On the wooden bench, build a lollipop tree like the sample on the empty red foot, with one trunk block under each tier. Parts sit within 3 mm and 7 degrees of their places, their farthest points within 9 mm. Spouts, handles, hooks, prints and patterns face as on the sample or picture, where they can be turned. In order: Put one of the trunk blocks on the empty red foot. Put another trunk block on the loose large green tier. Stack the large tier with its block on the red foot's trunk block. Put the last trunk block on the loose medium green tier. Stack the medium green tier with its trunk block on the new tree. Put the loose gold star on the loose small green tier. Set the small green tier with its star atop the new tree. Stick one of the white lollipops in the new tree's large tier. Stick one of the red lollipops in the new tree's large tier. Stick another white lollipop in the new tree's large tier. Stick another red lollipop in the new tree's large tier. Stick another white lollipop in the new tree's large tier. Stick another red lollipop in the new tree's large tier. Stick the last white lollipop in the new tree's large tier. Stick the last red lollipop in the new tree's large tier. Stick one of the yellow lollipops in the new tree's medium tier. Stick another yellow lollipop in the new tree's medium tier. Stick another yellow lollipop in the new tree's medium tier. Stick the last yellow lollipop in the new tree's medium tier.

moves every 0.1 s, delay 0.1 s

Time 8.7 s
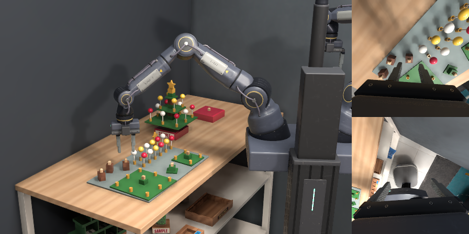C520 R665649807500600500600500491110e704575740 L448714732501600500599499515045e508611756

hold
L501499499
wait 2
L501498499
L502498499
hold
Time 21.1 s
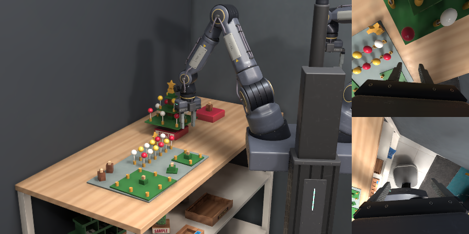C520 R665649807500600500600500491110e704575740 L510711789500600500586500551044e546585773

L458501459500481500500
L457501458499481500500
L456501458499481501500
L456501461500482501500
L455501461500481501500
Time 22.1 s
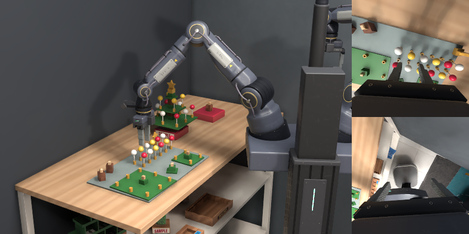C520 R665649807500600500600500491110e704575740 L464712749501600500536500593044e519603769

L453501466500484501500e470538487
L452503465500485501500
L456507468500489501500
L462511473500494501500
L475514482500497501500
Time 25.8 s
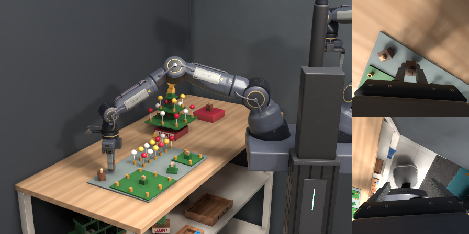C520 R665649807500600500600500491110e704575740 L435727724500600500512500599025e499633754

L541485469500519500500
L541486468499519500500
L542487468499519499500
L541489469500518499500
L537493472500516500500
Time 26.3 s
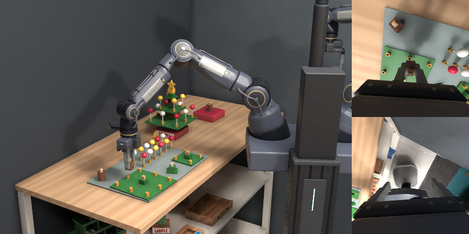C520 R665649806500600500600500491110e704575740 L456719708500600500543500590025e505616750

L527498480500510500500
L516502489
L508502494
hold
hold
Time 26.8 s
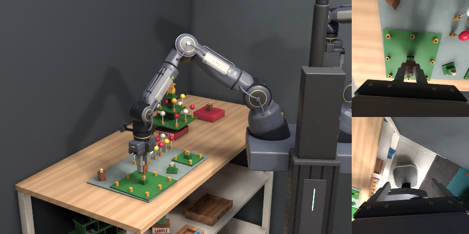C520 R665649806500600500600500491110e704575740 L467719699500600500556500583025e507610744

hold
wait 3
L501505500500501500500
L501510500
L501513500
L500513499
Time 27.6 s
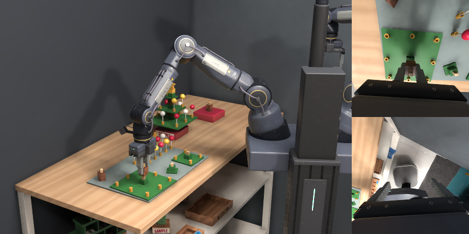C520 R665649806500600500600500491110e704575740 L467721699500600500557500582025e507611744

L500516500
L501519500
L501515500501500499500
L501511500
hold
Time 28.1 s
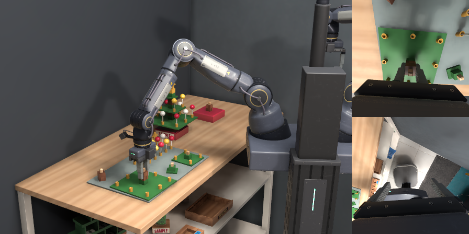C520 R665649807500600500600500491110e704574740 L467726699500600500557500582025e504615743

hold
L501506500500500500500
L501502500500500500520
L501501500
hold
hold
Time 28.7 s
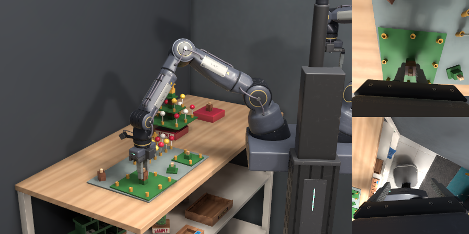C520 R665649807500600500600500491110e704575740 L467726699500600500557500582025e505614743

hold
hold
L500500500
L501507499
L501514499
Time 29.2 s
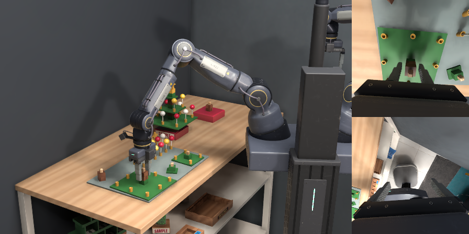C520 R665649806500600500600500491110e704575740 L467727699500600500557500582045e504615743

L501514499
L501509500e496508502
L501504500
hold
hold
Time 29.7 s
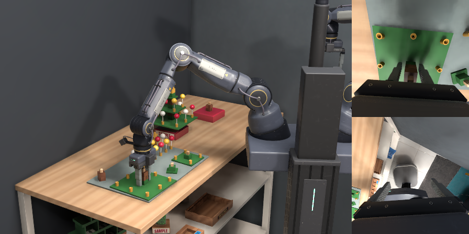C520 R665649806500600500600500491110e704574740 L467732699500600500557500582045e502619743

L501499500500500501460
L501499500500500500460
L501499499500500500460
L500499499500500500460
L501499500500500500472
L501499500
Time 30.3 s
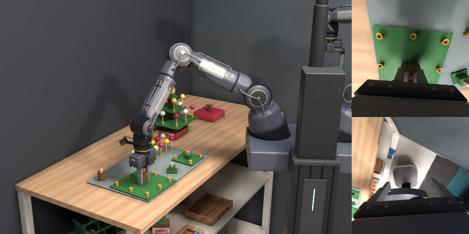C520 R665649806500600500600500491110e704574740 L467732699500600500557500582026e502619743

hold
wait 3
L501491500
L501480500
L501463501
L503450503
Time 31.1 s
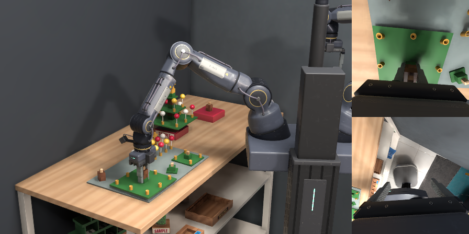C520 R665649806500600500600500491110e704574740 L467729699500600500557500582026e504616743

L506444506
L510444511
L516450519
L522458527
L529473536
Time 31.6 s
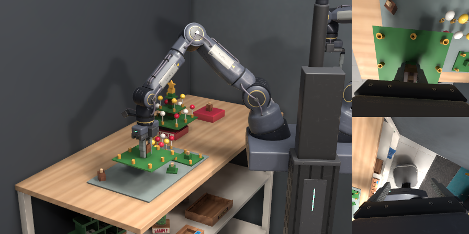C520 R665649806500600500600500491110e704574740 L471702704500600500557500582026e517598748

L533486541
L535494546
L535496546
L535497546
L534497546500501500500
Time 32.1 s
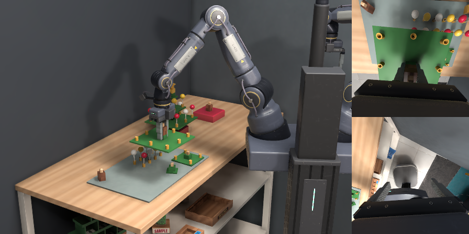C520 R665649807500600500600500491110e704574741 L487695725500600500557500582026e538582750

L534498547
L533498546
L533497546
L533497547
L532497549
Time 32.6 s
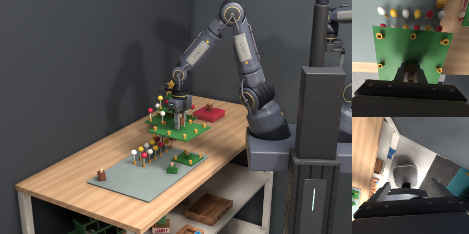C520 R665649807500600500600500491110e704574741 L505694749500600499558501582026e553574738

L531497549
L530497549
L530498549
L530498550
L528498549
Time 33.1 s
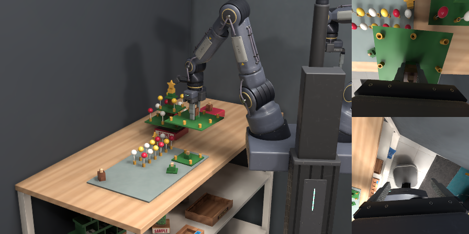C520 R665649807500600500600500491110e704574740 L520693774500600499558501582026e553574736

L527497550501500500500
L526497551
L525497552
L523498552
L522498553
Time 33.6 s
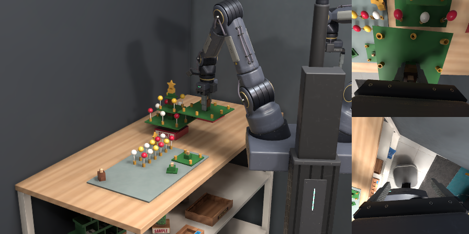C520 R665649807500600500600500491110e704574740 L534692800500600500558501582026e548577748

L520498553
L518497554
L516497553
L514497555501501500500
L512497555
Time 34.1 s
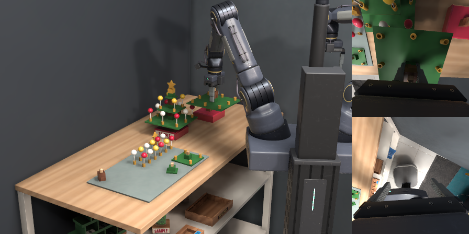C520 R665649807500600500600500491110e704574740 L544691828500600500557500582026e547582769

L509497556
L506497555
L501497556
L497498557
L493499556
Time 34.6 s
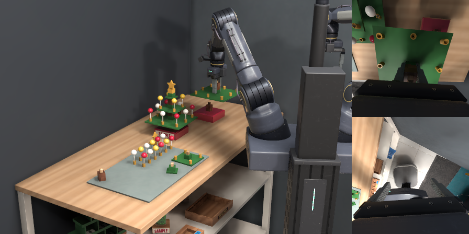C520 R665649807500600500600500491110e704574740 L549690857500600500558500581026e550593789

L490502555
L488512549
L489524542
L492535530
L495539519
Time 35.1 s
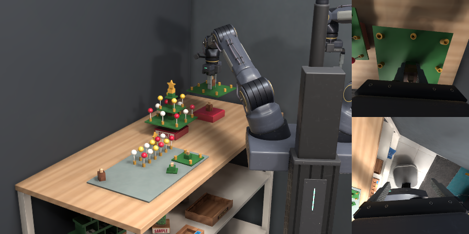C520 R665649807500600500600500491110e704574740 L544695884500600499558500581026e553615809

L497532508
L499520502
L500508499500500500500
hold
hold
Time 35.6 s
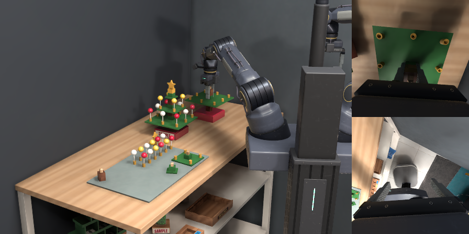C520 R665649807500600500600500491110e704574740 L543709889500600500558500581026e553627815

hold
hold
L500499499
hold
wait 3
L501503499
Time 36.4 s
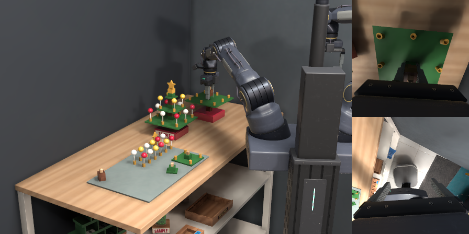C520 R665649807500600500600500491110e704574740 L543710889500600500558500581026e553628815

L501507499
L500511498
L500512498
L500512498
L501513499
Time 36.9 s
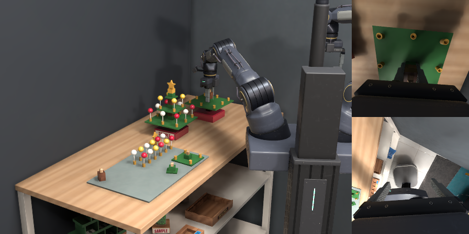C520 R665649806500600500600500491110e704574740 L543714889500600500558500581026e553629816

hold
hold
hold
L501508499
L501512499
L501513499
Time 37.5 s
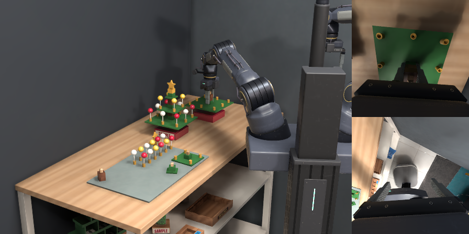C520 R665649806500600500600500491110e704574740 L543716889500600500558500581026e553631816

hold
hold
hold
L501515499500501499500
L501516499
hold
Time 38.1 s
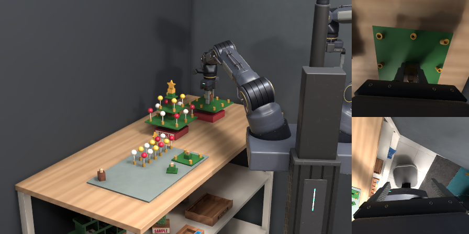C520 R665649806500600500600500491110e704574741 L543716889500600500558500581026e553632816

hold
L501508499
L501502499500500500519
L501500499
hold
hold
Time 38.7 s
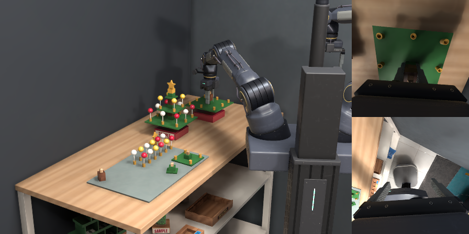C520 R665649807500600500600500491110e704575740 L543716889500600499558501581026e553631816

hold
hold
L500497499
L500490499
L500479499
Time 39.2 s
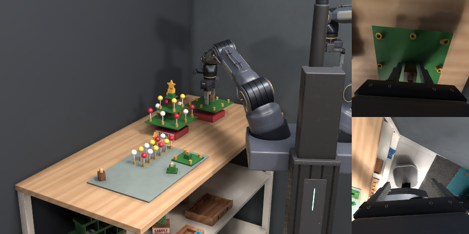C520 R665649807500600500600500491110e704574740 L543716889500600500558500581045e553631816

L500463497
L500452493500501500500
L498447485500502500500e494466481
L496451474500503500500
L492465461500503500500
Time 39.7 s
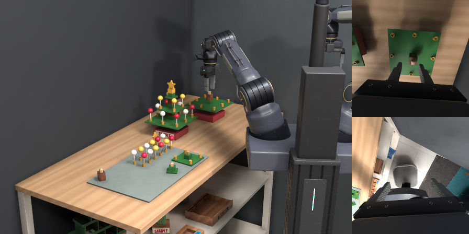C520 R665649807500600500600500491110e704575740 L542695885500600500560500580045e552619811

L491480450500504500500
L489496444500504500500
L488503441500504500500
L487507441499504500500
L486507441499505500500
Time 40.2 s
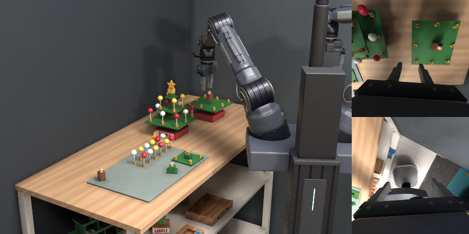C520 R665649807500600500600500491110e704575740 L537689860500600501565499576045e546597791

L484506443499505500500
L483506442500504500500
L482507443500504500500
L481507444499505500500
L479507445499505500500
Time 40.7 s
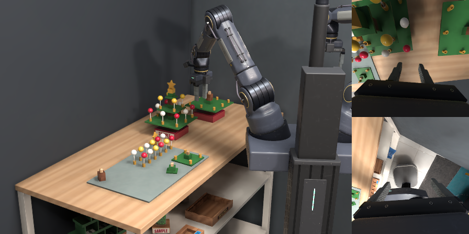C520 R665649807500600500600500491110e704575740 L527693831500600501571500570045e542587772

L478506446500504500500
L476506444500504500500
L476506446500504500500
L474507447499504500500
L472507448499505500500
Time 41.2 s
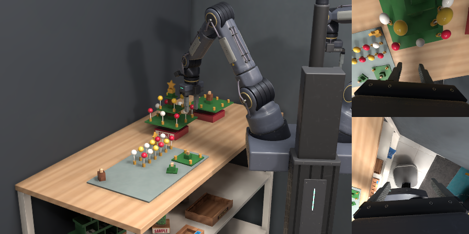C520 R665649807500600500600500491110e704575740 L515697804500600501576500565045e541581757

L471507448500505500500
L469507449500504500500
L468507449500504500500
L467507451500505500500
L466507451500505500500
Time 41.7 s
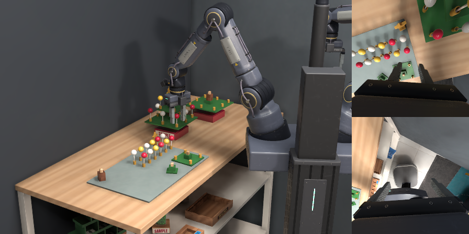C520 R665649807500600500600500491110e704575740 L499701778501600500581499559045e540581751

L465507453500505501500
L463506454500505501500
L462506454500505500500
L461507455499505500500e475516492
L460507456499505501500e473518490
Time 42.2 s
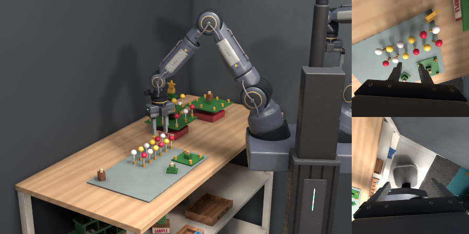C520 R665649807500600500600500491110e704575740 L480704755501600501586499552045e532586750

L460507458500505501500e473520490
L458506459500504500500e473524489
L457507459500504500500e472527487
L456506461500505501500
L456506462500505501500
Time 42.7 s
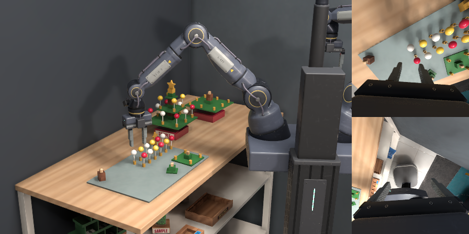C520 R665649807500600500600500491110e704575740 L458708734501600500590499544045e518597744

L456507463500504501500
L455507464500503501500
L455508466500503501500
L457512469
L463516473500501501500
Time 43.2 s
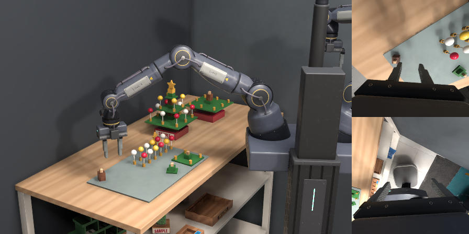C520 R665649806500600500600500491110e704575740 L435713716501600500592499538045e504617735

L476516482500501501500
L488514491
L496507497
L499502500
L500499500
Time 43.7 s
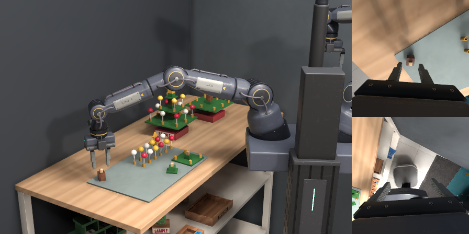C520 R665649806500600500600500491110e704575740 L426719709500600500593500537045e497635728

hold
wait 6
L501499501
hold
hold
hold
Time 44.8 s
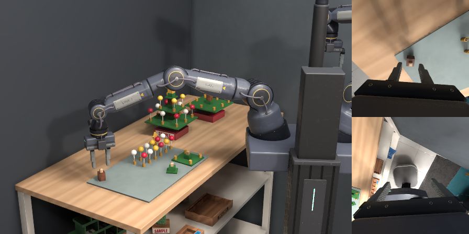C520 R665649806500600500600500491110e704575740 L425719710500600500593500537045e497635728

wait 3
L501509499
L501519499
L501525499
L501524500
L501517500
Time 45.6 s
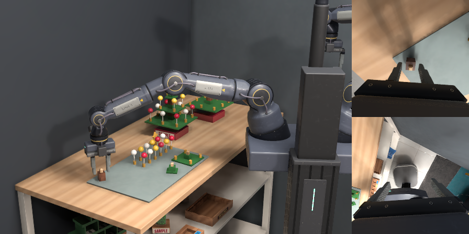C520 R665649806500600500600500491110e704575740 L426727709500600500593500537045e496639728

L501510500
L501503500
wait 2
L501499499500500500460
L501499499500500500460
L501499499500500500460
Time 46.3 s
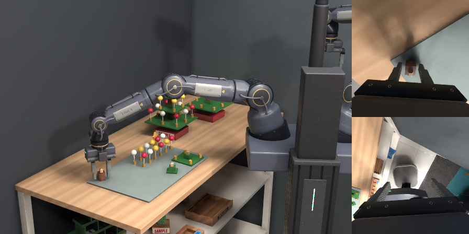C520 R665649806500600500600500491110e704575740 L426731710500600500593500537045e496643728

L501499500
hold
L501499500500500500471
hold
hold
hold
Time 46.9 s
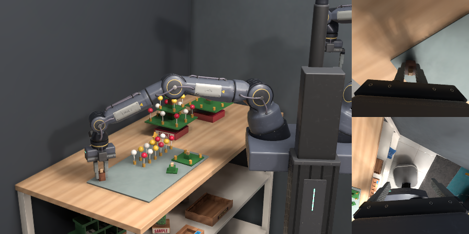C520 R665649806500600500600500491110e704575740 L426731710500600500593500537025e496643727

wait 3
L503492500
L507484502500499500500
L519479506500497500500
L534479510500495500500
L546482514500493500500
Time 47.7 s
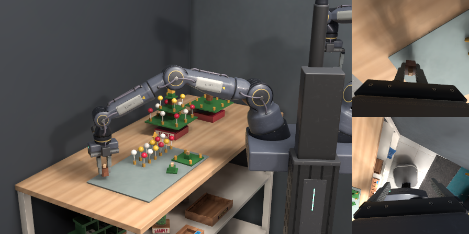C520 R665649806500600500600500491110e704575740 L431726711500600500592500540025e497635729

L551487516500491500500
L554492518500490499500
L554493518500490499500
L553493520500490499500
L552493522500490499500
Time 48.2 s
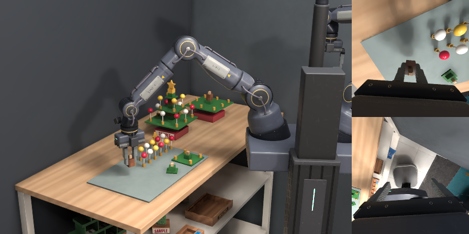C520 R665649806500600500600500491110e704575740 L456720719499600500584501554025e508608737

L551493524500490499500
L549493525501491499500
L548493527501491499500
L547493528500490500500
L546493530500490500500
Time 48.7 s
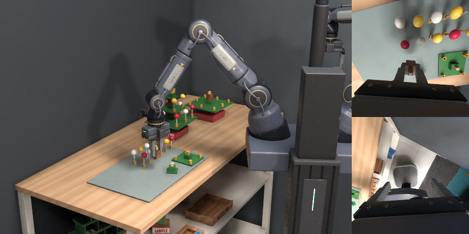C520 R665649807500600500600500491110e704575740 L481717732500600500574500568025e521593743

L546493533500490500500
L544494533500490499500
L543495534500491499500
L539500531501492500500
L534505528501494500500
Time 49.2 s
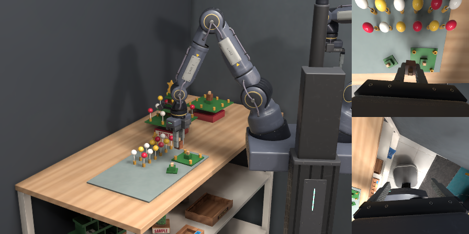C520 R665649807500600500600500491110e704575740 L504714749500600500561500579025e534584748

L523509518
L513511509
L505508502500499500500
hold
L500499499500500500500
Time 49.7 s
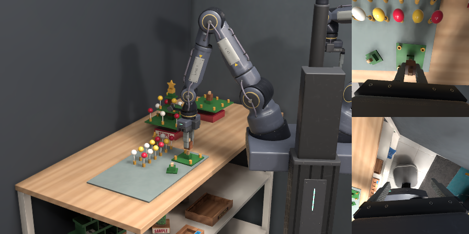C520 R665649807500600500600500491110e704575740 L512719756500600500557500582025e534585752

hold
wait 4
L500505500
L500510500
L500513500
L500514500
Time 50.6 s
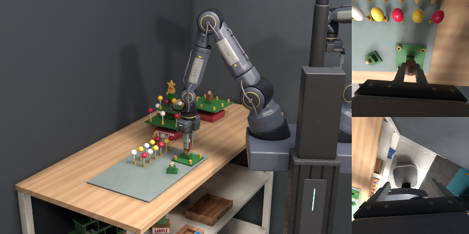C520 R665649807500600500600500491110e704575740 L512721756500600500557500582025e532586753

L500517499
L501519500500500499500
L501513500
hold
hold
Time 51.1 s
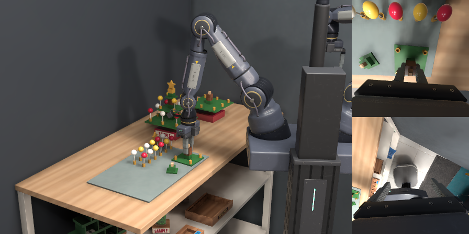C520 R665649806500600500600500491110e704574740 L512726756500600500557500582025e526590754

hold
L501506500
L501502500500500500520
L501501500
hold
hold
